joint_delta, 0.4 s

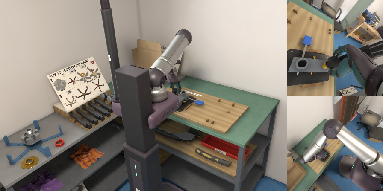R joints -5 70 42 80 125 -88 -2, 479 165 933, -1 1 -100, -42 -91 0, 56, tips 15 11 124, 24 82 126, 6 82 125, -10 40 59, -22 41 54. Torso joints 828. Base. Camera -884 -801 1853, 63 60 -49, 64 -76 -9

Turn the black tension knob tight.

R500416481729186665249499t501501500i500499500m500500500r500500504l501498506 B500500500
